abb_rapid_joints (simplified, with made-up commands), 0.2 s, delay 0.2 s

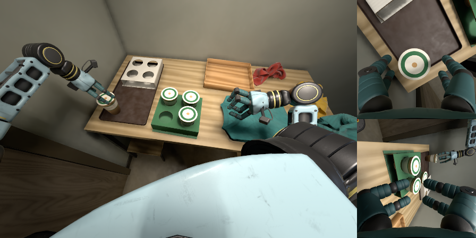R joints -31 19 54 134 104 -98 -56, 300 -301 1000, 44 76 -48, 29 39 88, 22, tips 19 -19 109, 19 19 109, -19 19 109, -19 -19 109. L joints 77 34 -73 69 85 -82 61, 606 168 959, 12 -25 -96, -89 -46 1, 98, tips 19 58 131, 19 -57 131, -19 -57 131, -19 57 131. Torso joints 705. Base. Camera 115 -25 1388, 46 -18 -87, -37 -93 0
T_ROB_R: MoveAbsJ [-30.6,19.2,54.1,133.8,103.7,-98.3,-56.0], v10, fine, tool0;
T_ROB_R: g_MoveTo 21.7;
T_ROB_R: Set_thumb [18.5,-19.0,109.3];
T_ROB_R: Set_index [18.6,18.8,109.0];
T_ROB_R: Set_middle [-18.6,18.8,109.0];
T_ROB_R: Set_ring [-18.6,-19.1,108.9];
T_ROB_L: MoveAbsJ [77.3,33.9,-72.5,69.5,84.6,-81.9,60.5], v10, fine, tool0;
T_ROB_L: g_MoveTo 98.3;
T_ROB_L: Set_thumb [18.9,57.7,131.0];
T_ROB_L: Set_index [18.6,-56.9,131.1];
T_ROB_L: Set_middle [-18.6,-56.7,131.1];
T_ROB_L: Set_ring [-18.6,56.9,131.0];
Set_torso [704.9];
Set_base [0.0,0.0,0.0];

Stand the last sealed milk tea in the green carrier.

T_ROB_R: MoveAbsJ [-30.5,19.3,54.1,133.8,103.7,-98.3,-55.9], v10, fine, tool0;
T_ROB_R: g_MoveTo 21.8;
T_ROB_R: Set_thumb [18.5,-19.0,109.4];
T_ROB_R: Set_index [18.6,19.1,109.2];
T_ROB_R: Set_middle [-18.6,19.0,109.1];
T_ROB_R: Set_ring [-18.6,-19.0,109.0];
T_ROB_L: MoveAbsJ [77.6,34.0,-72.6,68.4,84.3,-82.5,59.5], v30, fine, tool0;
T_ROB_L: Set_thumb [18.8,57.5,131.0];
T_ROB_L: Set_index [18.6,-56.9,131.0];
T_ROB_L: Set_middle [-18.6,-56.8,131.0];
T_ROB_L: Set_ring [-18.6,56.9,130.9];
